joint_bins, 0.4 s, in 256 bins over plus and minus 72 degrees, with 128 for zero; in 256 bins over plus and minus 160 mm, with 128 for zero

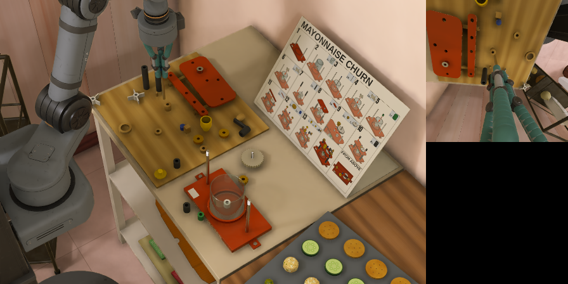R joints -39 22 17 107 -18 65 37, 500 195 979, 1 0 -100, -61 -79 -1, 6. Torso joints 734. Base. Camera -110 -977 2265, 35 53 -77, 83 -55 0

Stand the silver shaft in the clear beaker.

143 131 112 132 123 143 104 0 128 128 128 128
